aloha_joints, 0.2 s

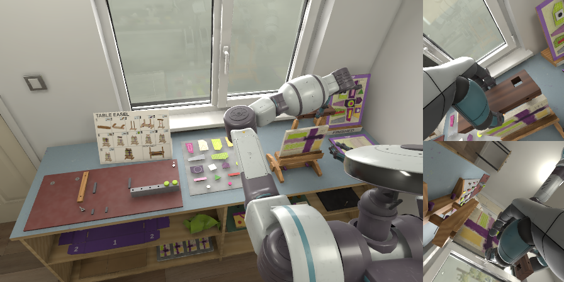R joints 117 70 -131 93 -147 -56 130, 724 -337 220, 87 49 3, -49 87 -1, 30, tips 21 33 153, 30 83 155, 6 83 154. L joints 114 7 -77 84 52 -97 78, 788 -186 415, 1 0 -100, -99 -12 -1, 54, tips 21 -21 153, 34 -95 155, 9 -95 155. Torso joints 476. Base. Camera -179 419 1112, 74 -8 -67, -9 -100 2
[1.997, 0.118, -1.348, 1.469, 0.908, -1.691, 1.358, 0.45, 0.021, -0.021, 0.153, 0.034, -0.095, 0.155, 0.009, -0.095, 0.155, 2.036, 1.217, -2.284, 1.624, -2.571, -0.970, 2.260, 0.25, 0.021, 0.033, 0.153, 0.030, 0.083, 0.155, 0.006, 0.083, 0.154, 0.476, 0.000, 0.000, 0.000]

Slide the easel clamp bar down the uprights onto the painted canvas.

[1.984, 0.119, -1.358, 1.475, 0.888, -1.693, 1.380, 0.33, 0.024, -0.057, 0.144, 0.032, -0.075, 0.151, 0.008, -0.076, 0.149, 2.036, 1.217, -2.284, 1.624, -2.571, -0.970, 2.260, 0.25, 0.021, 0.033, 0.153, 0.030, 0.084, 0.155, 0.006, 0.083, 0.155, 0.476, 0.000, 0.000, 0.000]
